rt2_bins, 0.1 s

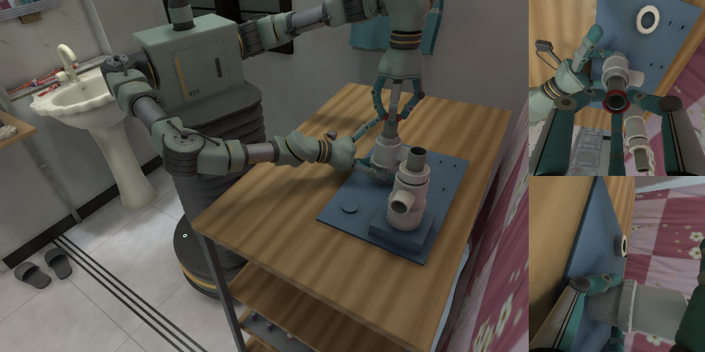R 571 274 843, 42 86 -30, 60 -1 80, 111, tips 0 -3 142, 96 55 128, -67 38 148. L 607 256 998, 7 -10 -99, 42 90 -6, 35, tips 0 25 146, 22 -13 146, -22 -13 146. Base. Camera 1053 -327 1399, -69 36 -63, 53 84 -10

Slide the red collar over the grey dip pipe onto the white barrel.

0 128 128 128 128 128 128 83 128 128 128 128 128 128 128 128 128 127 129 126 134 131 128 219 128 128 128 128 128 128 128 128 128 128 128 128
